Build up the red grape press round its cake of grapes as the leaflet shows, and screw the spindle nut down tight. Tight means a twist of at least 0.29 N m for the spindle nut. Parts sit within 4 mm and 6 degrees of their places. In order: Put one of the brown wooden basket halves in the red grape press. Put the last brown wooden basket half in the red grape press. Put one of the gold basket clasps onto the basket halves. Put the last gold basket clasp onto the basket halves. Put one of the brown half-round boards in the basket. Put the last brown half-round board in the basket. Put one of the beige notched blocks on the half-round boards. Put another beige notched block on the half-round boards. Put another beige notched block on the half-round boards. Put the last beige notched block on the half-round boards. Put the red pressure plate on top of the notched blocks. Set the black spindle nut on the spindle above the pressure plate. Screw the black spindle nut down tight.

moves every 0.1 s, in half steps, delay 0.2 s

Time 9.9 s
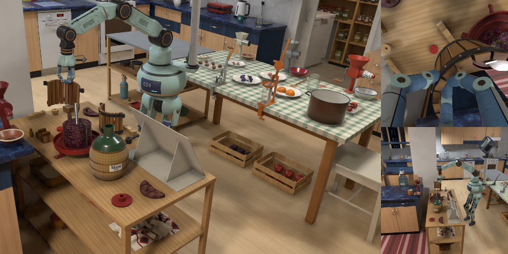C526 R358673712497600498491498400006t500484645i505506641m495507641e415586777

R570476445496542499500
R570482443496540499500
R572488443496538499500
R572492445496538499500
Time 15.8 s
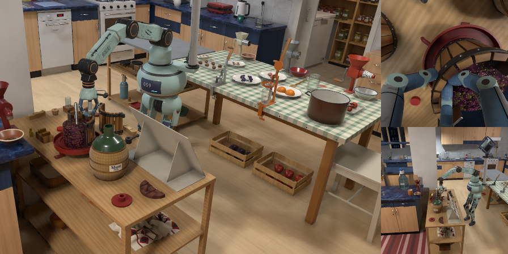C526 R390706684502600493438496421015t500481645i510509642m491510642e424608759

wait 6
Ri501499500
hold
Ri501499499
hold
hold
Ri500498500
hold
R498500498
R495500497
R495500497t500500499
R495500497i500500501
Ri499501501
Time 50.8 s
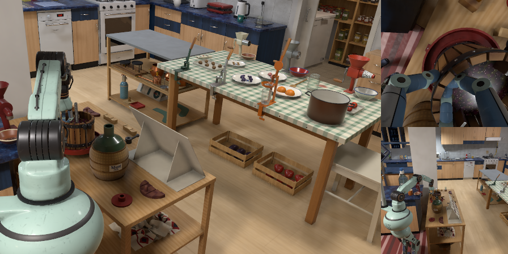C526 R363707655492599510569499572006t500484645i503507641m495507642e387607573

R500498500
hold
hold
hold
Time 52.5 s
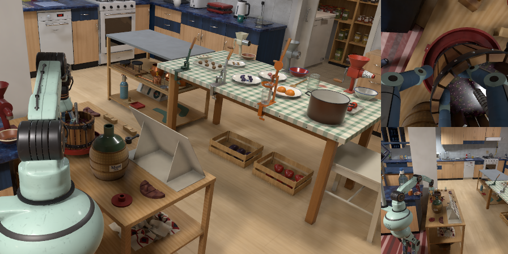C526 R363708655492599510569499572042t500471647i525515647m475515647e386608573

R505500505m499499500
R505500505i500499500m502499500
hold
Ri500501500m503500500
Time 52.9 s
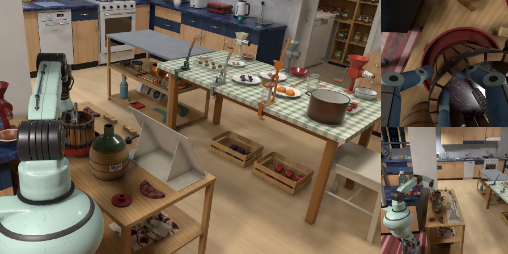C526 R363708656492599510569499572041t500472647i524513646m473514647e387608574

hold
Rm501500500
R500494500
R500486500
R500476500
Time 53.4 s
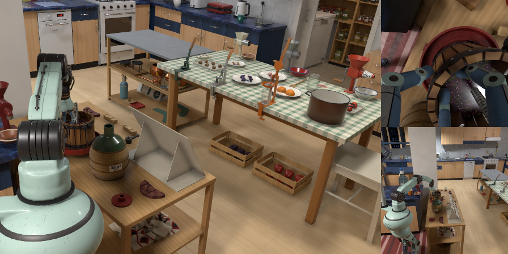C526 R364708657492599510570499572040t500472647i524514646m476514647e387609574

R500470500
R500466500
R500468500
R500480500
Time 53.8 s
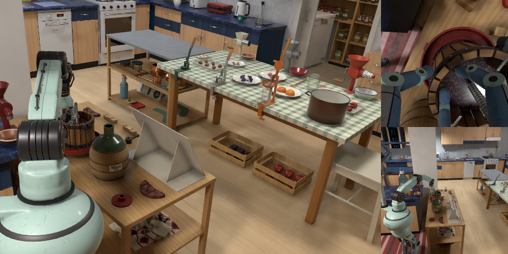C526 R364703657492599510569499572040t500472647i524514647m476514647e387606573

hold
hold
hold
R500490500
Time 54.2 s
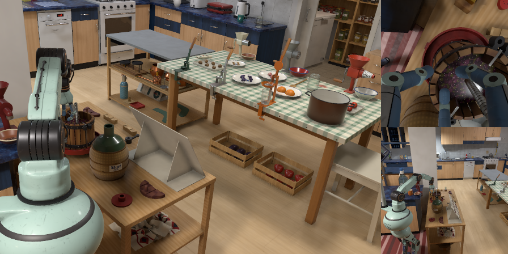C526 R364699657492599510569499572040t500472647i524514647m476514647e387603572

R500478500
R500466500
R502460500
R500464500
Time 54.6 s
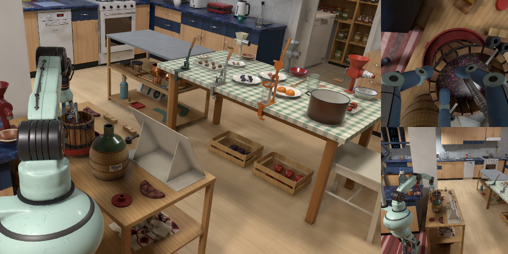C526 R364695657492599510569499572040t500472647i524514647m476514647e388602572

R500476500
R500488500
hold
hold
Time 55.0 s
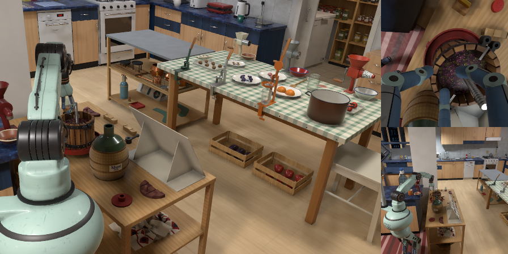C526 R364689657492599510569499572040t500472647i524514647m476514647e388599570

hold
B503502500
B512508499
B525516498
B537523497
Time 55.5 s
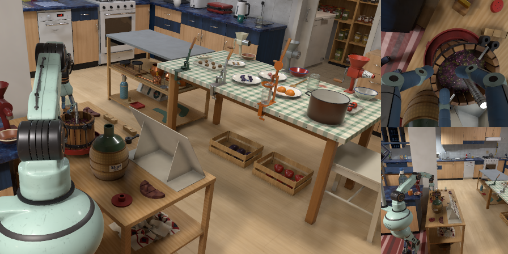C526 R364688657492599510569499572040t500472647i524514647m476514647e388599571

B546527496
B549529496
B547529496
B541526496
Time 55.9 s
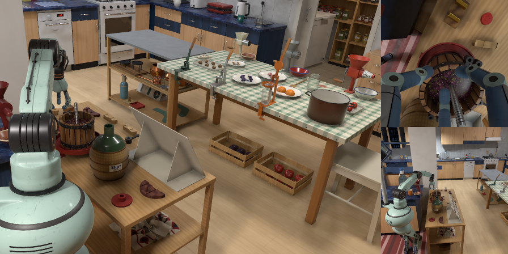C526 R351688672492599510570499571040t500472647i524514647m476514647e372598588

B532520497
B519512498
B507504499
hold
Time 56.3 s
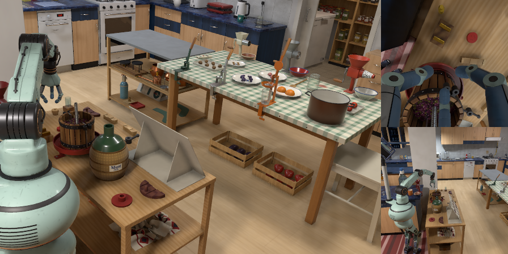C526 R338689687492599510571499570040t500472647i524514647m476514647e361599601

hold
hold
hold
hold
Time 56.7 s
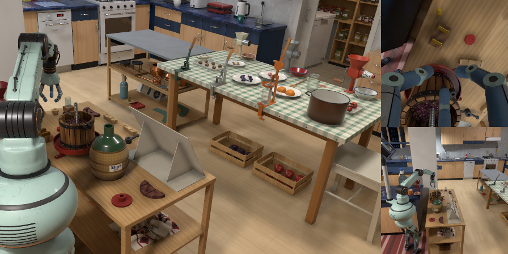C526 R339688687492599510571499570040t500472647i524514647m476514647e361599600

hold
R500500498500502500500t500502500i499499500m501499500
R498508500500510502500t500503499i497498499m504498499
R494518501498522502500t500509497i490494496m510494496
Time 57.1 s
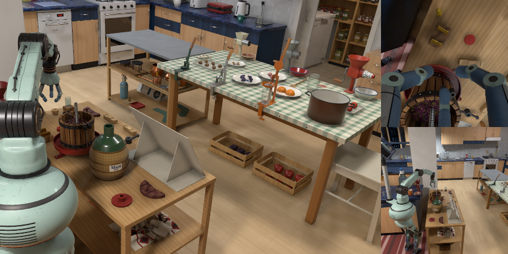C526 R339689687492599510571499570040t500472647i524514647m476514647e361599600

R492534498495538503500t500504499i496498499m504498499
R488546498495552505500t500507498i492495497m508495497
R488552498495560505500t500496501i504502502m496502502
R486554497495564505500t500496502
